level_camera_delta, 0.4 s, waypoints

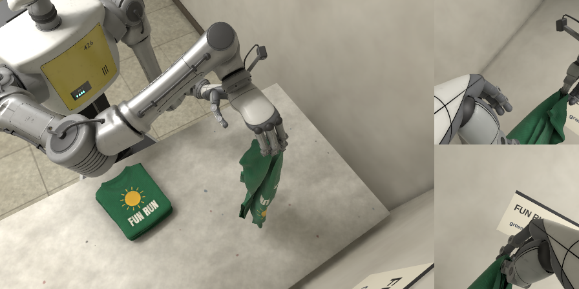R 145 607 319, 35 87 -34, 34 -46 -82, 0, tips 20 55 130, 28 64 137, 5 57 134, -11 54 132. L 74 747 475, 29 6 -96, -91 34 -25, 47, tips 14 -20 134, 25 -82 136, 7 -85 135, -11 -83 131. Base. Camera 1165, 3 89 46, 100 -3 0

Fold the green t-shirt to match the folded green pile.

R505504492503507503500t503526484i492472486m501491495r499500500 L495495482491495507492t500498500i500502499m500504500r500502500
